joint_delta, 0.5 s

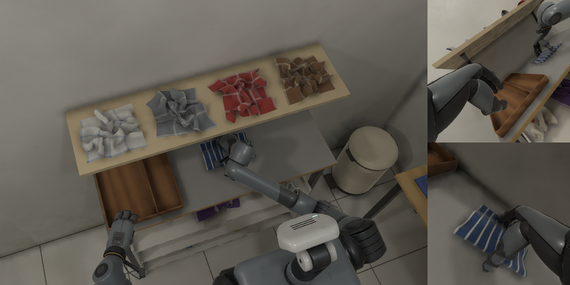R joints 27 13 -38 93 0 -80 48, 609 -46 28, -1 0 -100, 100 -4 -1, 96, tips 17 -12 122, 29 105 124, 6 106 124, -18 106 121. L joints -66 73 25 130 3 11 59, 412 362 143, 46 -22 -86, -79 35 -51, 26, tips 17 -25 123, 25 -67 124, 6 -68 124, -14 -68 121. Torso joints 575. Base. Camera -73 291 1501, 44 -19 -88, -34 -94 3

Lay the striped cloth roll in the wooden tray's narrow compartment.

R497498496487493511508500t500500500i500500500m500499500r500500500 L500500500500500500500501t500500500i500500500m500500500r500501500 B500500500
